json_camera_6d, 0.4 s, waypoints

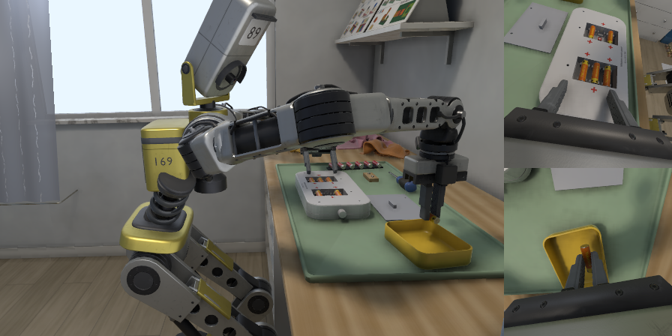R 370 94 784, 2 96 27, 99 -6 15, 13. L 214 4 1159, 3 83 -55, -100 3 -1, 70. Base. Camera 383, -2 -96 -27
{"right": {"position": [0.370, 0.094, 0.784], "rotation": [-0.162, -0.264, 0.951, 0.986, -0.065, 0.151], "gripper": 0.013}, "left": {"position": [0.214, 0.004, 1.159], "rotation": [-0.007, -0.554, -0.833, -1.000, 0.029, -0.011], "gripper": 0.070}, "base": [0.000, 0.000, 0.000]}

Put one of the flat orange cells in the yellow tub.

{"right": {"position": [0.370, 0.116, 0.790], "rotation": [-0.162, -0.265, 0.951, 0.987, -0.063, 0.151], "gripper": 0.000}, "left": {"position": [0.214, 0.012, 1.161], "rotation": [-0.009, -0.539, -0.843, -1.000, 0.029, -0.008], "gripper": 0.070}, "base": [0.000, 0.000, 0.000]}
